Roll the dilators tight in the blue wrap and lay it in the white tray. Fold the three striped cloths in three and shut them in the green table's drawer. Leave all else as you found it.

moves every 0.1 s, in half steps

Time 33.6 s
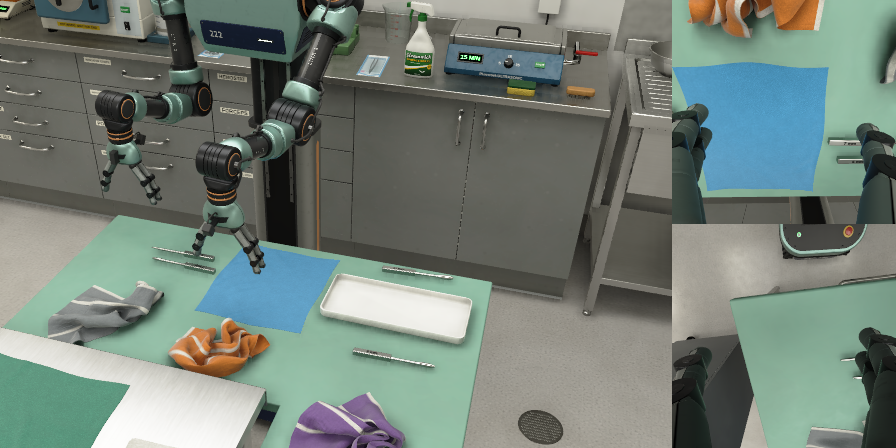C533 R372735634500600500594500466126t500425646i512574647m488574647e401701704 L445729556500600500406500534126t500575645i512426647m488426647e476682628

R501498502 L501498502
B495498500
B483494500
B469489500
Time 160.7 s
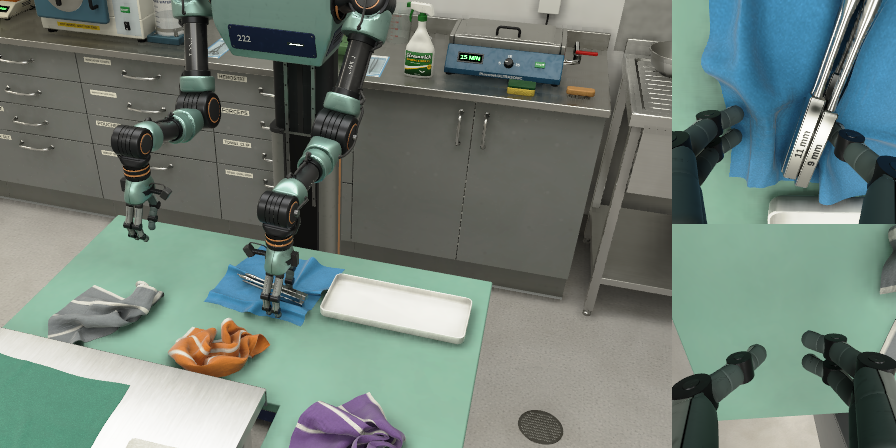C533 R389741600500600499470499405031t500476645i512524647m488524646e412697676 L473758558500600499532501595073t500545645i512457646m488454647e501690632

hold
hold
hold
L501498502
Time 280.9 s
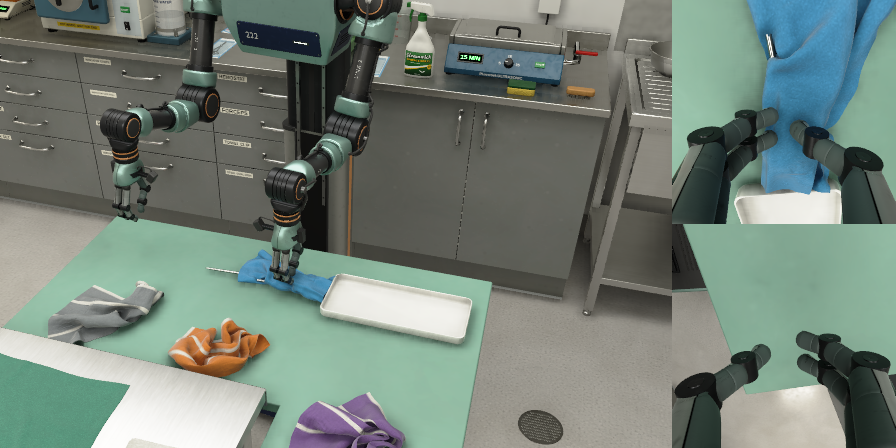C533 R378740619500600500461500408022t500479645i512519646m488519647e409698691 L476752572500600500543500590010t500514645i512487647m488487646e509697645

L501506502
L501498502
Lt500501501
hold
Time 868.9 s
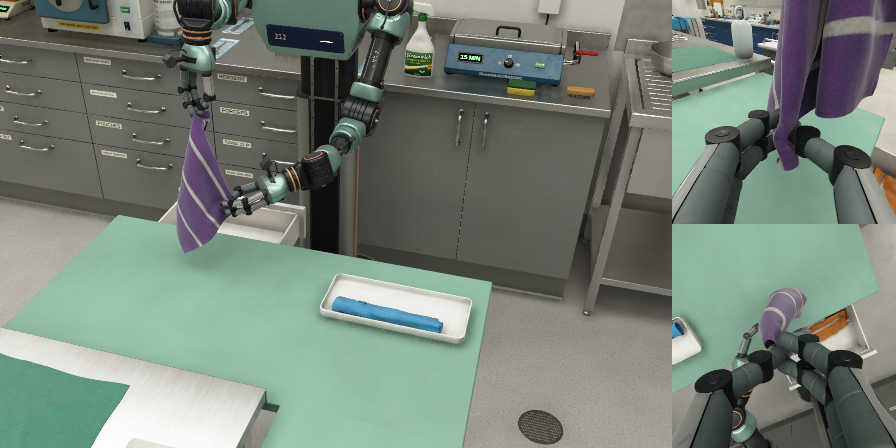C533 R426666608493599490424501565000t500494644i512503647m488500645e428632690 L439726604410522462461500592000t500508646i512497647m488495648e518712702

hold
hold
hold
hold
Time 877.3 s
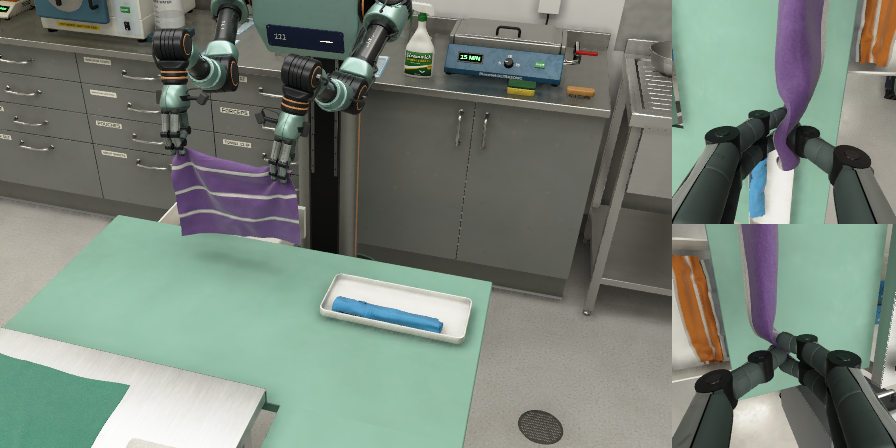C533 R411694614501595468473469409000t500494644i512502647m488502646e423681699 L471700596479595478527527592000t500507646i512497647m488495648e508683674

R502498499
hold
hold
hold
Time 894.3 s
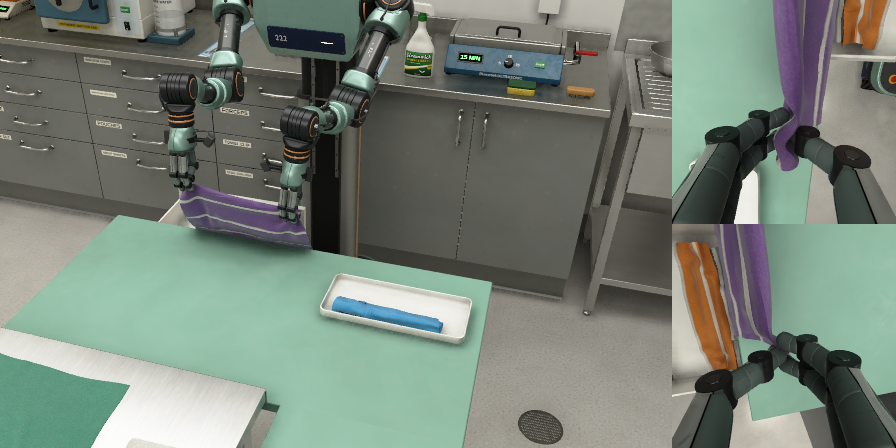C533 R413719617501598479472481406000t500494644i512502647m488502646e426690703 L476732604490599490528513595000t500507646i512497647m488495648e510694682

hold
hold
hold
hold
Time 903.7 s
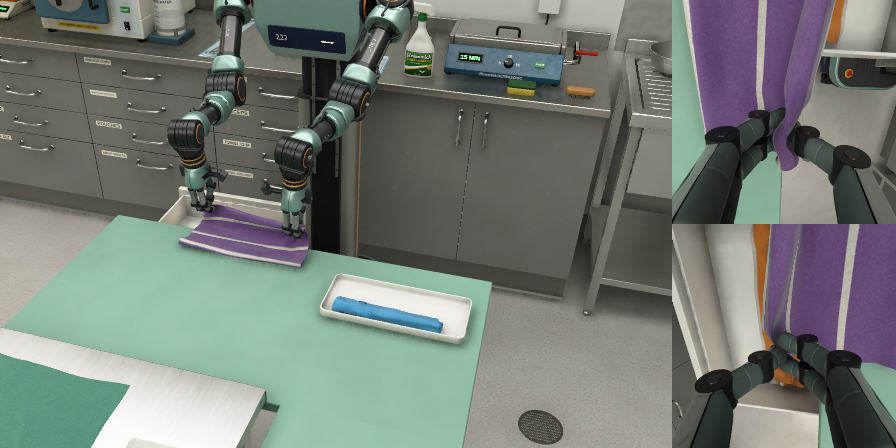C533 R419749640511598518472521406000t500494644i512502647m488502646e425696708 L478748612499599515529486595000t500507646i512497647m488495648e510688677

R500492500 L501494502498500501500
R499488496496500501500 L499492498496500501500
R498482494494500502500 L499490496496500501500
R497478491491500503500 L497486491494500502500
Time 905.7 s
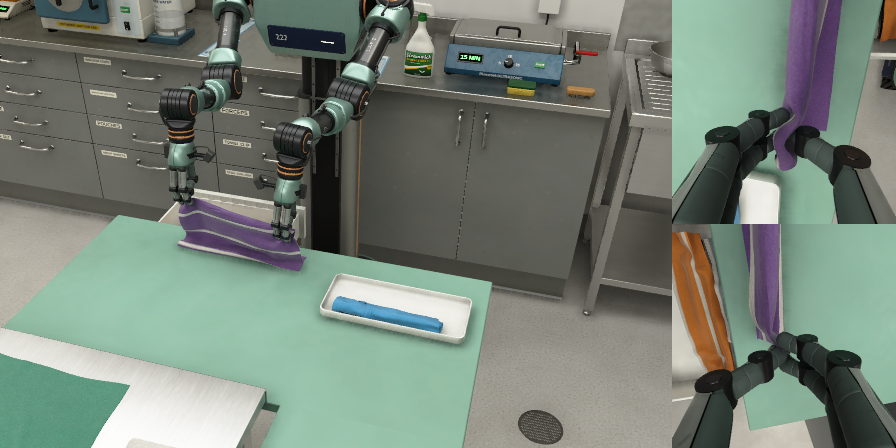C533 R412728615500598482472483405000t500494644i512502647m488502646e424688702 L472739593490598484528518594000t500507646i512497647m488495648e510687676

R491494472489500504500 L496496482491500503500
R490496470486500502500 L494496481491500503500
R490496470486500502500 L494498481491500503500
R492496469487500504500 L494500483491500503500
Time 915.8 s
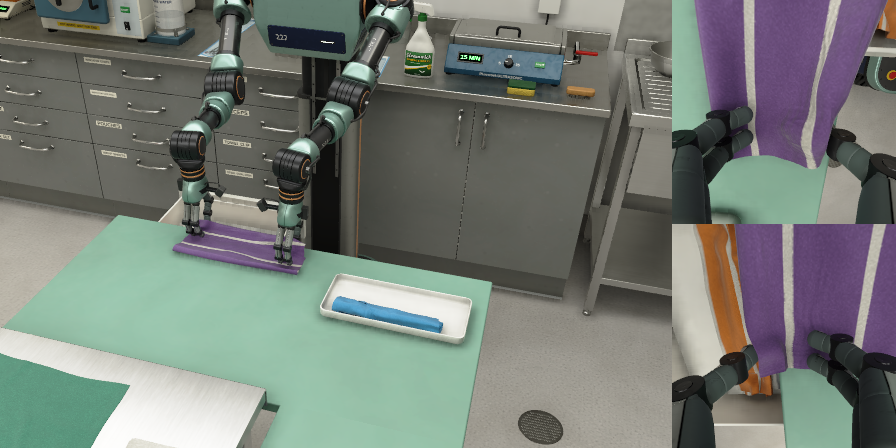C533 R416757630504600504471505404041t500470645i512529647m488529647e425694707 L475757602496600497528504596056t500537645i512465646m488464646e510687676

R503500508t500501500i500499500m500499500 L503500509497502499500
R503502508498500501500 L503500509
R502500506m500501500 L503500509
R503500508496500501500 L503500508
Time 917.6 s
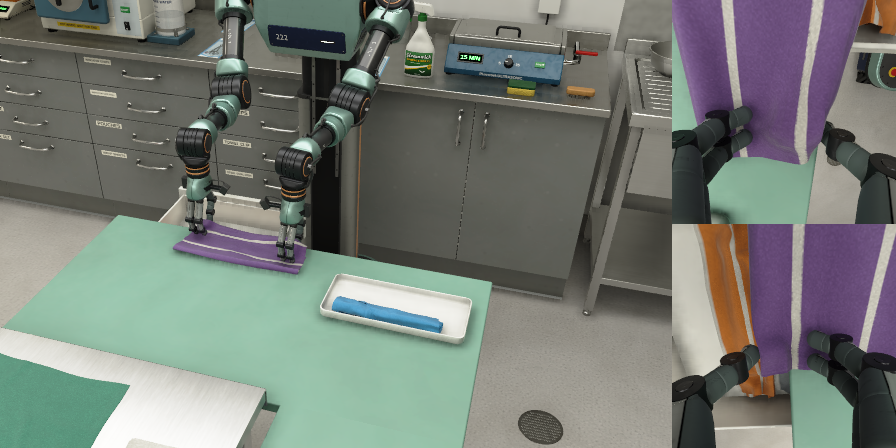C533 R417758633502600499472500404041t500470645i512528647m488529647e428700712 L476758606497600495529506596056t500537646i512464646m488464646e510694682

R501484502m500509500
R500476500503502501500i500503500m500503500 Lt500502500
R499474498
R501478496503500501500m500498500
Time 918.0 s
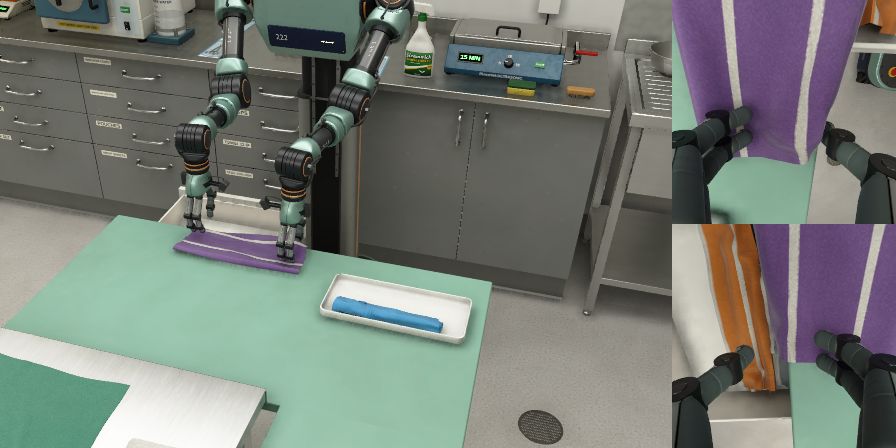C533 R417754632502600501471501404054t500464645i512535647m488537647e428699711 L476758606497600495529505596056t500537646i512464646m488464646e510694682

R501486489502500499500 Lt500502500
R501492477
R499496466
R500498462
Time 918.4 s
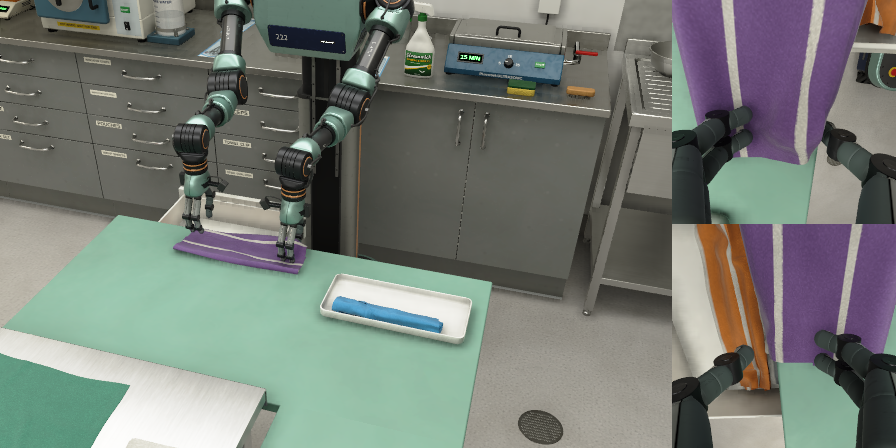C533 R417752627502600502471502404053t500464645i512535647m488535647e427693706 L476758606497600495529506596057t500538645i512464646m488464646e510694682

R503500470 Lm500501501
R504502480
R503508491498500501500
R502516499
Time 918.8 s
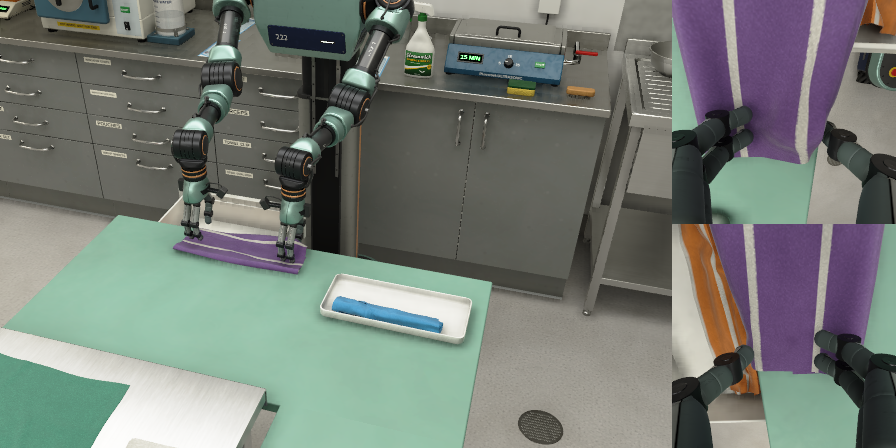C533 R417753622502600502471502404053t500464645i512535647m488535647e425685700 L476758606497600495529506596057t500538645i512464646m488464647e510694682

R501516502 L501500504
R501510502
R501504502 Lt500500501
hold
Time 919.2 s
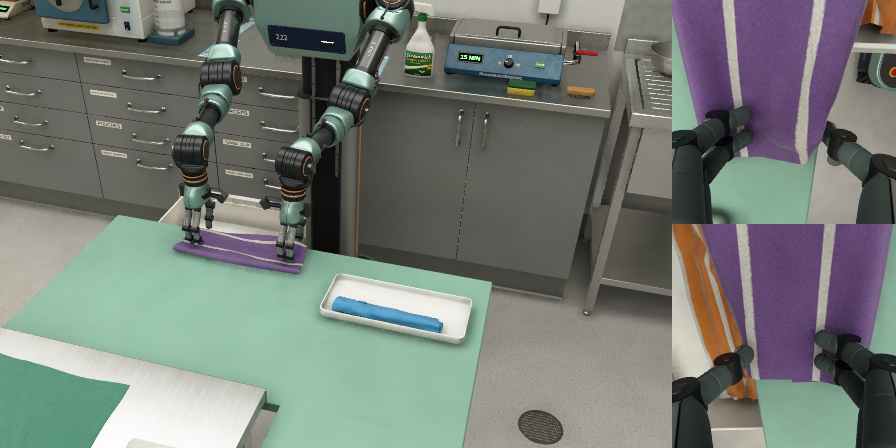C533 R418757622502600501471502404053t500464645i512535647m488535647e424684700 L476758606497600495529506596057t500538646i512464646m488464647e510694682

hold
Lm500500499
hold
Lt500499499
R499500504
R501502504
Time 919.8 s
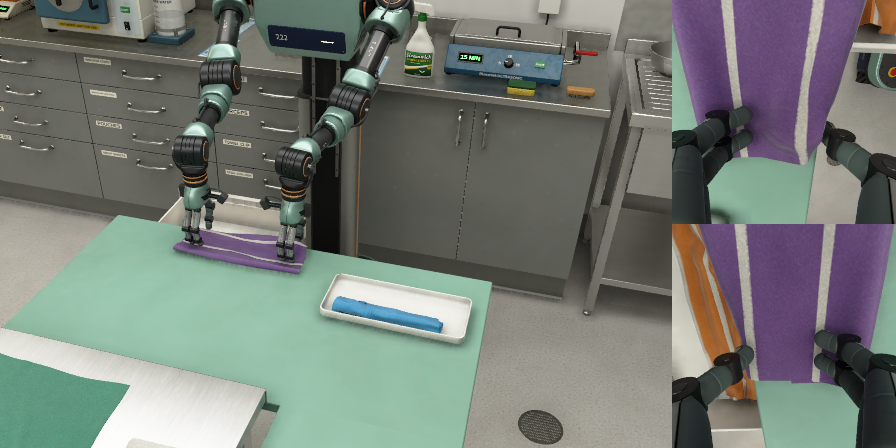C533 R418757622502600501471502404053t500464645i512535647m488535647e424684700 L476758606497600495529505596056t500537646i512464646m488464646e510694682

hold
R501500504
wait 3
Lm500500501
R502500506
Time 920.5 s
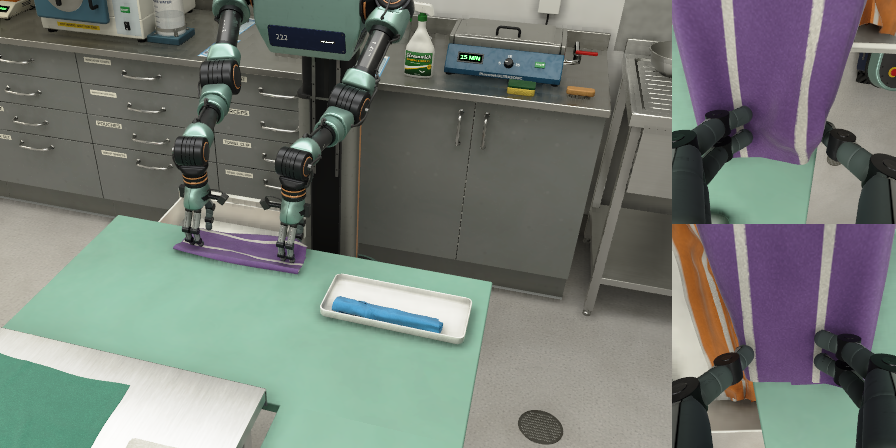C533 R418757622502600501471501404053t500464645i512535647m488535646e424683699 L476758606497600495529505596056t500537645i512464646m488464646e510694682

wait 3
R499500504
hold
Lt500500501
R501500504500500500500
hold
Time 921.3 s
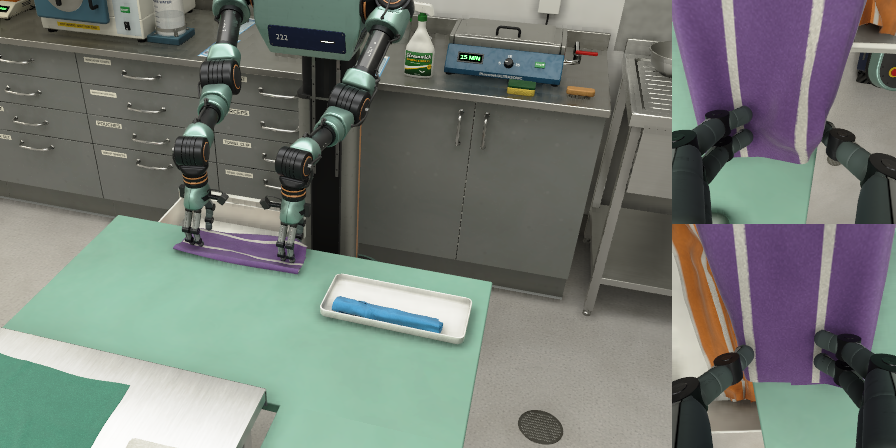C533 R418757622501600501471501404053t500464645i512535647m488535646e424684699 L476758606497600495529506596056t500537646i512464646m488464647e510694682

Ri500501500
R500500506 L501500504
R501500508 L502500506502500499500
R503500509 L503500509
R504500511502500499500m500500501 L502500514504500499500t500500499m500500499
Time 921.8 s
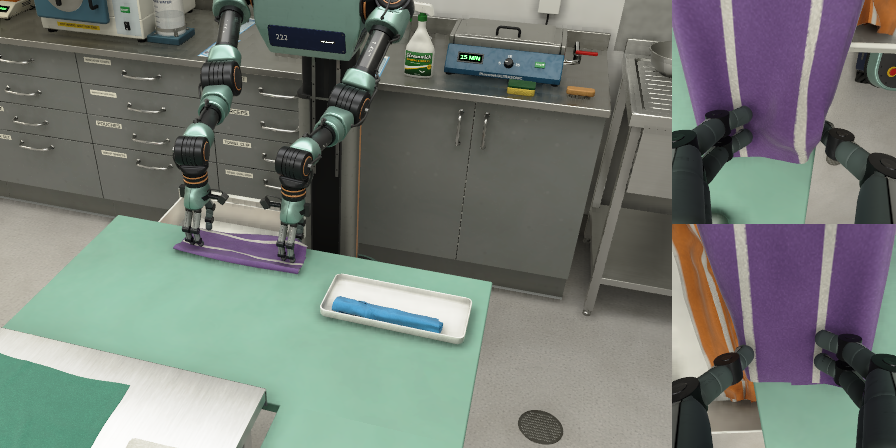C533 R418757622501600500471501404053t500464645i512535646m488535646e425685700 L476758606497600496529505596056t500537646i512464646m488464647e510694682

R503500516504500499500m500500501 L504500520506500498500
R504500518 L505500522508500497500
R506500519504500499500 L508500523508500499500m500501500
R506500519 L506500523508500499500m500502500
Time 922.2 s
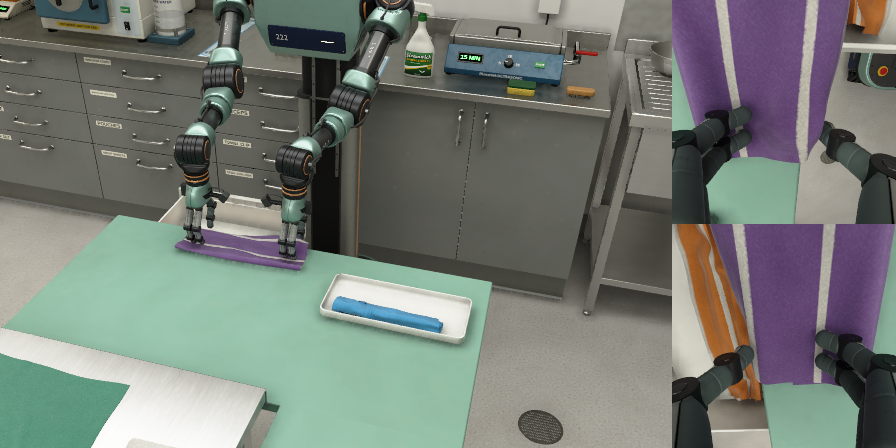C533 R418757624502600502471502404054t500464645i512536647m488536647e425688702 L477758610498600500529501596057t500537645i512464646m488463646e510696683

R506500519503500497500i500499500 L508500525508500497500
R506500519505500496500m500498500 L506500525508500497500
R506500517 L506500525509500497500m500502501
R506502517504498499500 L506500523509500497500
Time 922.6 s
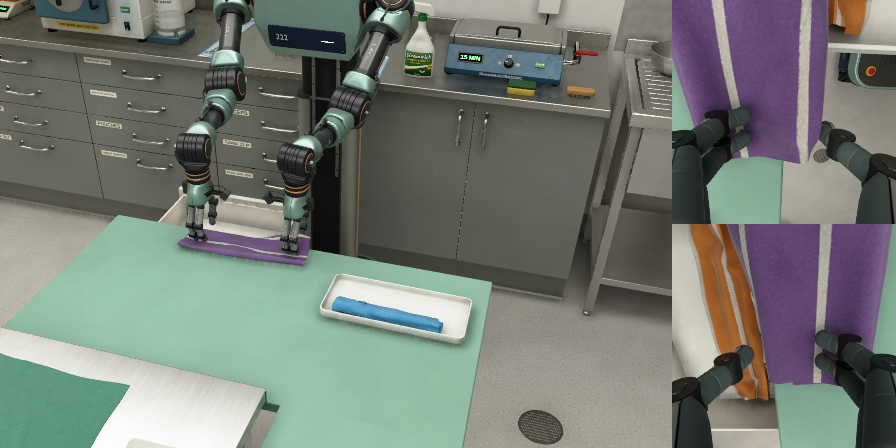C533 R419757627503600504471504404054t500464645i512535647m488536647e426691704 L478757614499600504529496596056t500537645i512464646m488464646e511697685

R506500517504498499500 L507500521508500497500
R505500515504500499500m500498500 L506502519506500498500
L505502515506500498500
R503502508 L504500511i500501501
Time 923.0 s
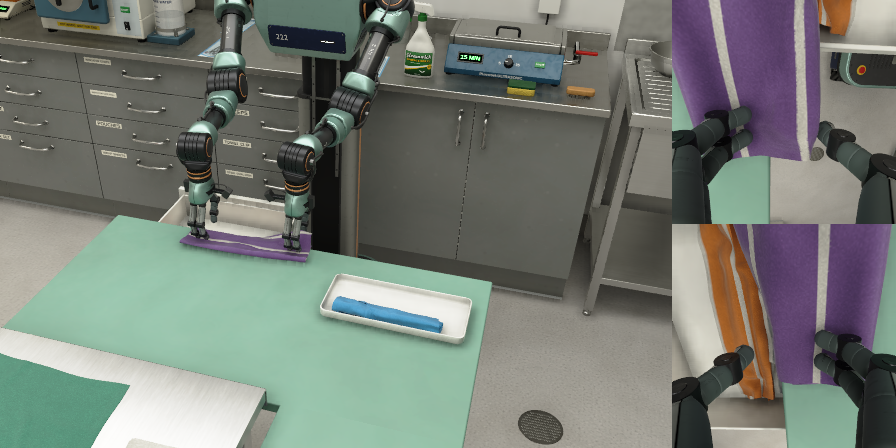C533 R420757629503600505472506404053t500464645i512535647m488535647e427692705 L479757617501600507528493596056t500537645i512464646m488464646e511699686

R502500506502500499500
R502500506m500499500
hold
hold
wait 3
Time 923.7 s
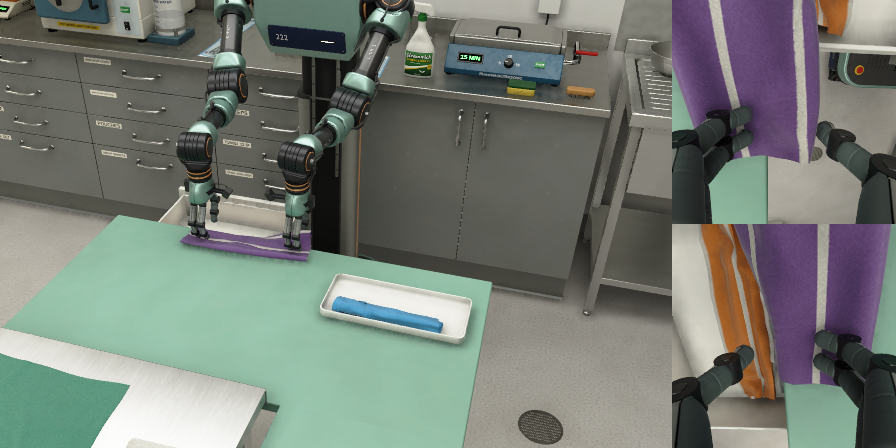C533 R420757630503600506472506404053t500464645i512535647m488534647e427693706 L480757618501600508528492596056t500537645i512464647m488465647e511699687

Li500500499
hold
Rm500500499
Ri500501500m500501500
Lm500500501
hold
L502500506
R501502504
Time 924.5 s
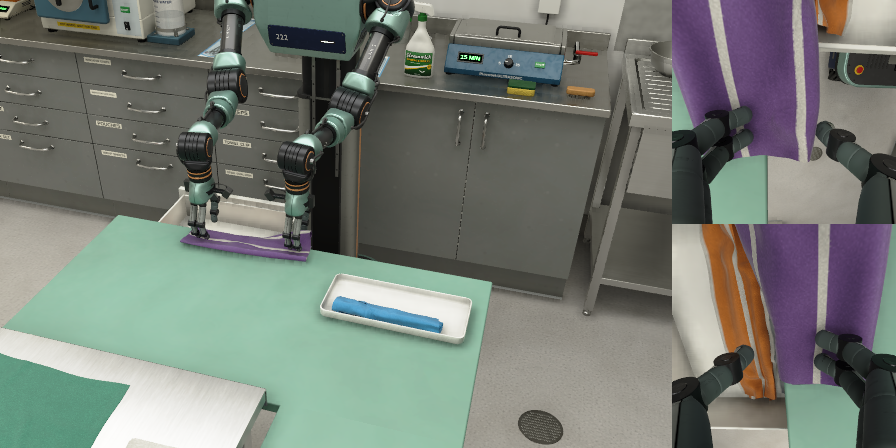C533 R420757630503600506472506404053t500464645i512535646m488535646e427693706 L480757618501600508528492596056t500537645i512464646m488464647e510699687

R502500506 L503502509
R503500508502500499500 L504502511504500501500m500500499
R503500509 L505500515
R503500509i500500501 L505500515
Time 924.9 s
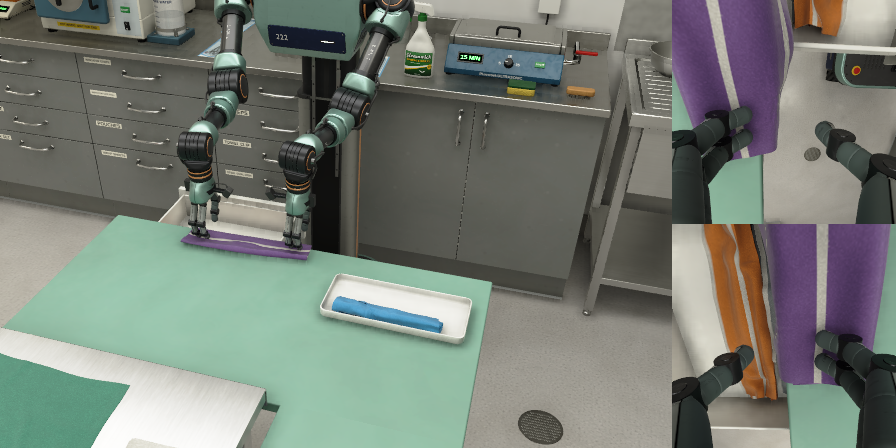C533 R420757630503600506472507404054t500464645i512535646m488536646e427693706 L480757620501600509528491595056t500537645i512464646m488464646e511700688

Rm500499501 L504500513
R503500508 L503500509
Ri500499500 L503500508
hold
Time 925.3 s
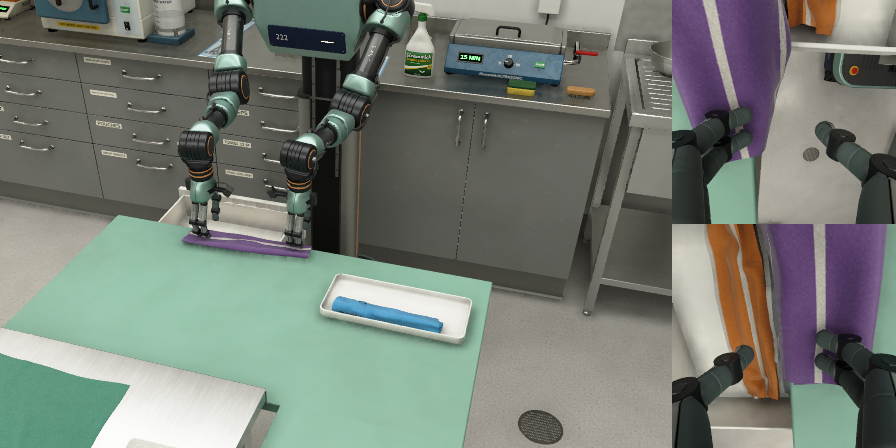C533 R421757631503600506472507404054t500464645i512536647m488536647e428694707 L481757621501600510528491595056t500537645i512464646m488464646e511701689

Rm500498500 Lm500501501
hold
hold
hold
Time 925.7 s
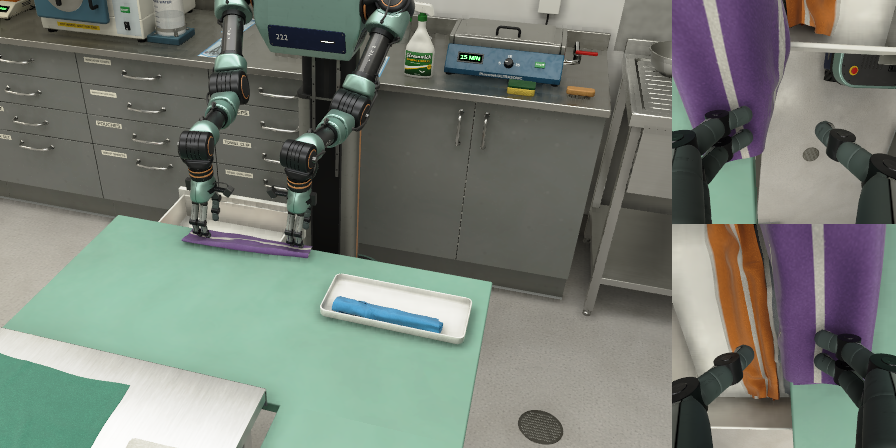C533 R421757631503600506472507404053t500464645i512535647m488535647e428694707 L481757621501600510528491595056t500537645i512464646m488464647e511701690

hold
hold
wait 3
Ri500500499
hold
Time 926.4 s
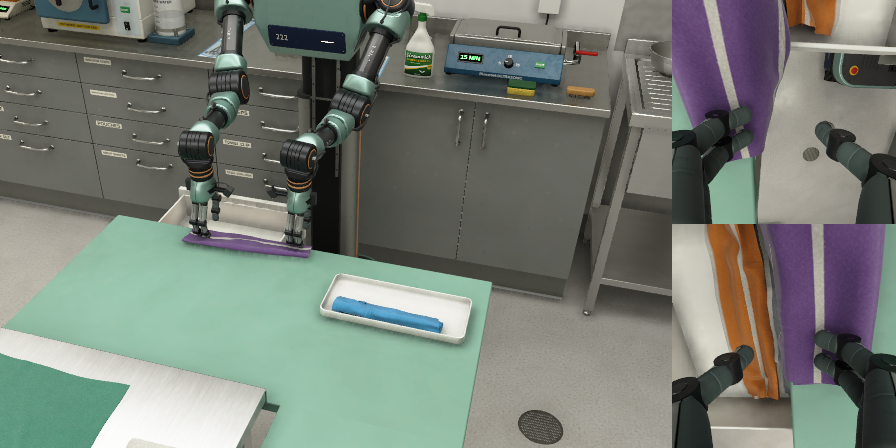C533 R421757631503600506472507404053t500464645i512535646m488535647e428694707 L481757621501600510528491595056t500537645i512464646m488464647e511701690

Rm500499499
hold
Ri500500501
hold
Rm500500501
hold
Ri500501500
L500500500
R498500501 L501500497
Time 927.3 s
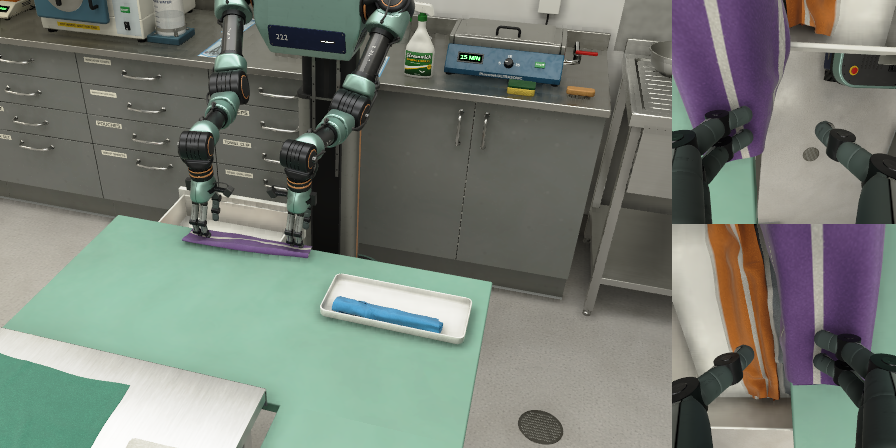C533 R421757631504600506472507404053t500464645i512535647m488534646e428694707 L481757621501600510528491595056t500537645i512464646m488464647e511701689

R497500499 L500502494
R497500497 L499502490m500499500
R499500496m500501500 L497500484
R498500494 L494500481498498501500m500496500
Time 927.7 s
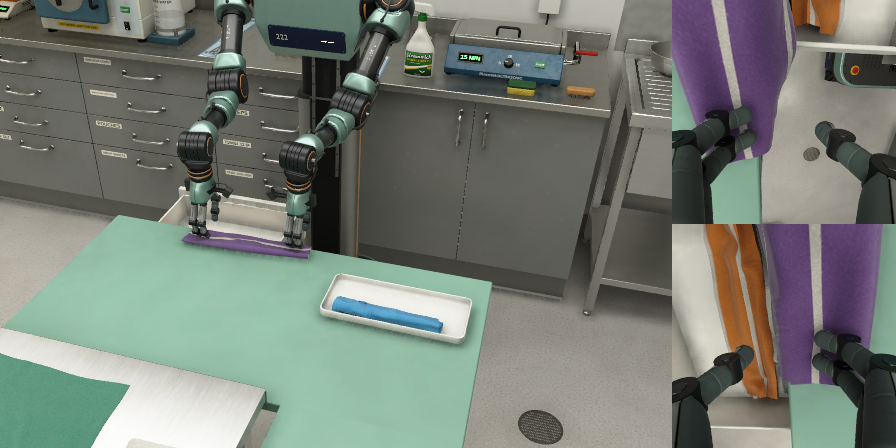C533 R420757631504600506472507404052t500464645i512534646m488533646e427693706 L480757619501600510528490595054t500537645i512464646m488467646e511699687

R497500491m500502500 L493502479i500499501
R497500491m500503501 L494502481m500495501
R497500492 L496500480m500495501
R497502492i500502501m500503501 L496502480498500501500m500495501
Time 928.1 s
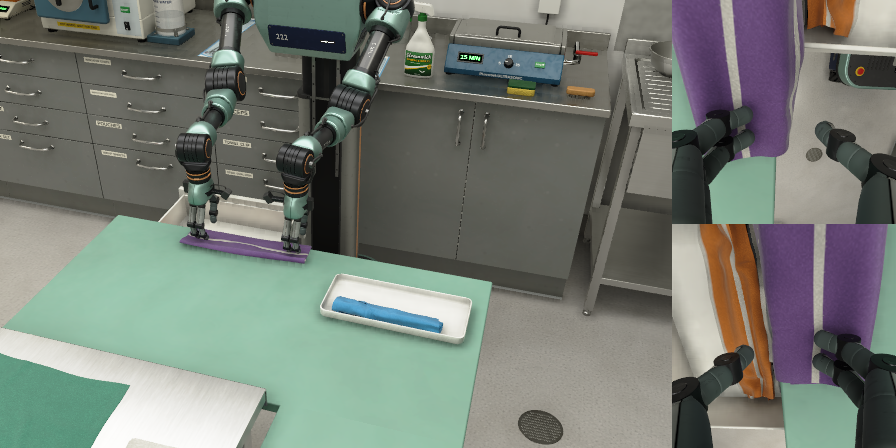C533 R420757628503600506472507404052t500464645i512534646m488534646e426690704 L479757615500600509528491596055t500537645i512465647m488466646e510695683

R497502492m500503501 L496502480i500499500m500495501
R497502492m500504501 L494502481498500501500
R497502492499500498500 L494502481498500501500m500495501
R497502492 L494502483
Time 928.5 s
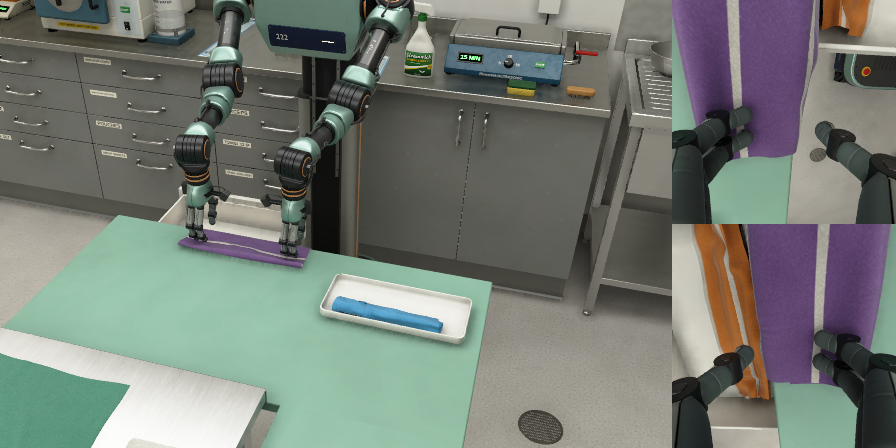C533 R419757626504600506472507404052t500464645i512535647m488534647e425687701 L477757610500600507528493596056t500537645i512464647m488464646e510690679

R496500495498500501500i500502500m500505500 L495502485498500501500
R497500499i500502500 L498500488i500499500
R500500500 L500500494
R500500500
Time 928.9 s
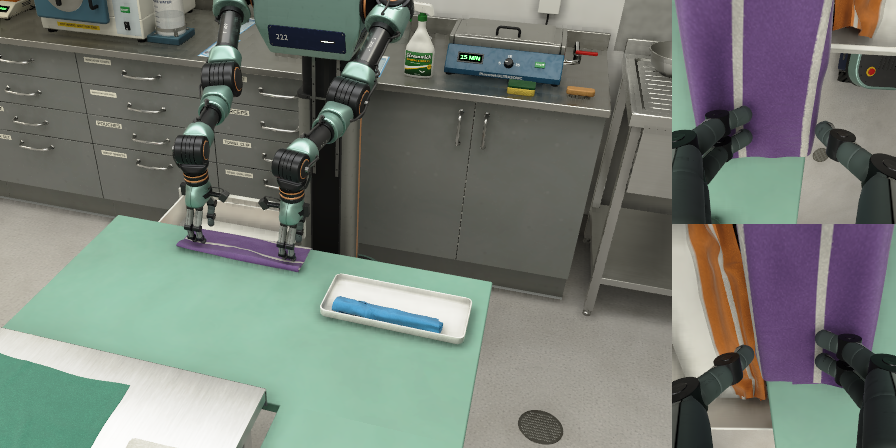C533 R419757625503600505472506404054t500464645i512535647m488536646e424685701 L477757607500600506528494596056t500537645i512464647m488463647e510687676

Rm500502501
Li500501500
Li500501500
Rm500501501
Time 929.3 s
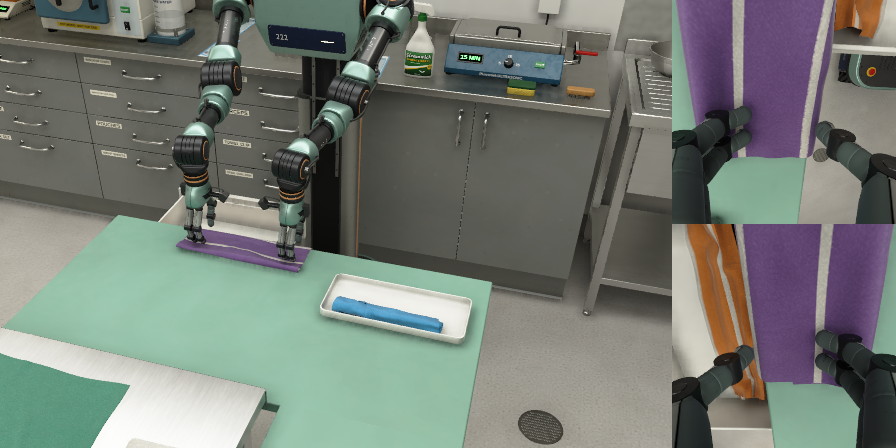C533 R418757625503600505472506404054t500464645i512536647m488536647e424685700 L476757607500600506528495596056t500537645i512464647m488463647e510686676

Lm500498500
hold
Rm500501500 B502500500
Ri500499500 B503500500
B505500500
Lm500499500 B506500500
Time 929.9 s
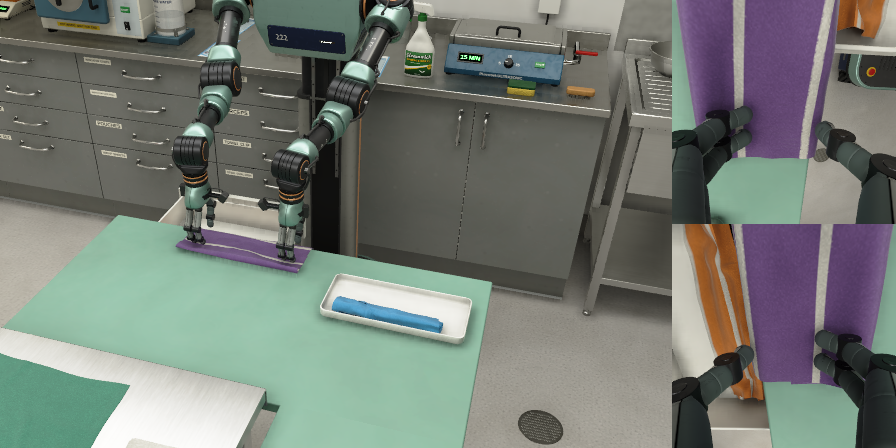C533 R418757624503600505472506404053t500464645i512535647m488535647e424685699 L476757606500600506528494596056t500537645i512465647m488463646e509686674

Lm500499501 B507500500
Li500499500 B507500500
Li500499500 B508500500
B510500500
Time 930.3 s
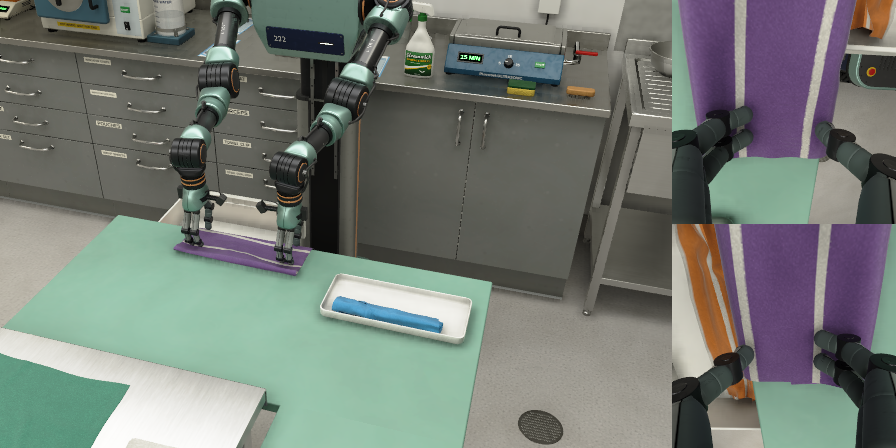C533 R417757621503600505472506404053t500464645i512534647m488535647e423685696 L475757603500600506528495596056t500537645i512464647m488464647e508686671

Ri500501500 B511500500
B511500500
B510500500
B510500500
